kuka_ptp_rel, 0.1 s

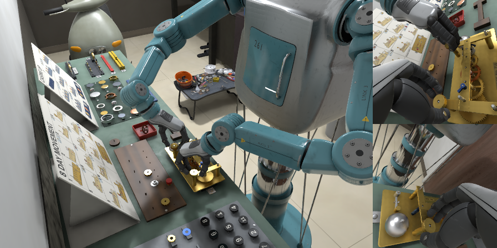R joints 66 17 -86 62 107 -80 -102, 414 -68 83, 0 1 -100, -76 65 1, 29, tips 15 25 124, 24 69 125, 6 69 125. L joints 45 38 -73 107 41 -52 18, 412 74 82, -1 0 -100, -64 77 1, 29, tips 15 -25 124, 24 -68 125, 6 -69 125. Torso joints 433. Base. Camera 692 640 717, -34 -73 -59, -89 45 -4

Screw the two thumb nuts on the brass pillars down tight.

R: PTP_REL {A1 1.26, A2 -4.37, A3 -2.22, A4 -5.09, A5 -1.32, A6 -5.07, A7 -9.85}
R: GRIP(29.2)
L: PTP_REL {A1 -3.24, A2 -2.84, A3 2.20, A4 1.36, A5 -8.55, A6 -7.76, A7 11.10}
L: GRIP(29.4)
